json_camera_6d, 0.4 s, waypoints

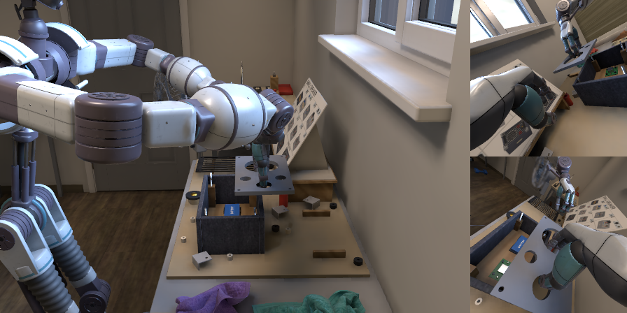R 79 55 1286, 4 94 34, 1 -34 94, 62, tips 21 16 153, 34 99 154, 9 99 154. L 61 -51 1630, 33 94 -1, -56 20 81, 34, tips 21 -30 153, 34 -85 154, 9 -86 155. Base. Camera 1588, -3 -93 -37
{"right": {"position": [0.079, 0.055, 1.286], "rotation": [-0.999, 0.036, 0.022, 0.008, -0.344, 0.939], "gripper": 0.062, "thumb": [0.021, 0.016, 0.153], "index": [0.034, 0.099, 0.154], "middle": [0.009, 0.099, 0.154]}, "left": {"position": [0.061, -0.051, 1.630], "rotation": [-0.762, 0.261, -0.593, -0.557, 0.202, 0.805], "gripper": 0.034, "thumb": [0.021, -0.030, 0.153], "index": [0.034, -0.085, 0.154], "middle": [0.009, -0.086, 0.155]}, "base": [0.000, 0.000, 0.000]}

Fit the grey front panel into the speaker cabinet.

{"right": {"position": [-0.007, 0.073, 1.310], "rotation": [-0.999, 0.038, 0.014, 0.000, -0.352, 0.936], "gripper": 0.048, "thumb": [0.024, 0.046, 0.148], "index": [0.033, 0.083, 0.152], "middle": [0.008, 0.085, 0.151]}, "left": {"position": [0.061, -0.051, 1.630], "rotation": [-0.762, 0.261, -0.593, -0.557, 0.201, 0.806], "gripper": 0.035, "thumb": [0.022, -0.031, 0.153], "index": [0.034, -0.085, 0.154], "middle": [0.009, -0.086, 0.154]}, "base": [0.000, 0.000, 0.000]}
